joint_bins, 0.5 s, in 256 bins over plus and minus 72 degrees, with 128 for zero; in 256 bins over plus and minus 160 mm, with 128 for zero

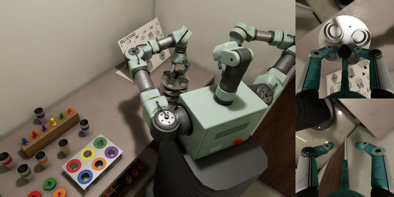R joints 132 68 -117 129 -106 111 -104, 345 -329 215, -1 0 -100, 58 -81 -1, 61, tips 0 -39 147, 33 19 147, -33 19 147. L joints 96 1 -83 86 -126 121 164, 458 -79 185, 0 0 -100, -49 87 0, 36, tips 0 27 146, 22 -14 146, -22 -12 146. Torso joints 355. Base. Camera -360 479 969, 63 -30 -72, -39 -92 4

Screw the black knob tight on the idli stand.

128 128 128 128 128 128 128 111 128 128 128 128 128 128 128 128 128 128 128 128 128 128 128 125 49 128 124 128 126 130 128 130 129 128 128 128 128 128
